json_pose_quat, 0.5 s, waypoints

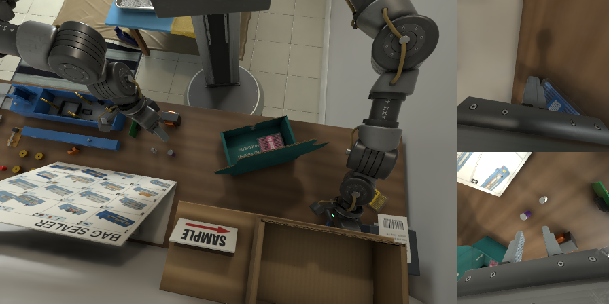R 493 -183 872, 25 18 -95, -63 -72 -30, 36. L 841 293 799, 74 -19 -65, -63 17 -76, 0. Base. Camera 718 28 1456, -26 -1 -97, 6 100 -3
{"right": {"position": [0.493, -0.183, 0.872], "rotation": [0.131, -0.923, 0.351, -0.085], "gripper": 0.036}, "left": {"position": [0.841, 0.293, 0.799], "rotation": [0.256, -0.552, 0.721, -0.331], "gripper": 0.000}, "base": [0.000, 0.000, 0.000]}

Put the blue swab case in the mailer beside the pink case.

{"right": {"position": [0.492, -0.183, 0.873]}, "left": {"position": [0.779, 0.303, 0.798], "rotation": [0.255, -0.553, 0.722, -0.330]}}
